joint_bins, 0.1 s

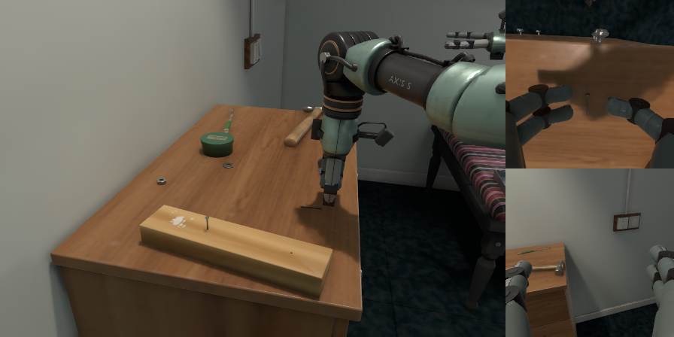R joints 2 24 91 103 -32 11, 624 -257 1171, 85 53 -7, 53 -85 1, 126, tips 0 -75 146, 12 74 147, -12 74 147. L joints -8 33 103 32 -93 -38, 387 391 985, 2 1 -100, -70 71 -1, 32, tips 0 25 129, 12 -24 131, -12 -24 131. Torso joints 944. Camera -17 803 1311, 76 -48 -44, -53 -85 1

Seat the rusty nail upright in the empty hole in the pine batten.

128 128 128 128 128 128 255 128 128 128 128 128 128 128 128 128 129 126 124 127 128 127 65 128 128 128 128 128 128 128 128 128 128
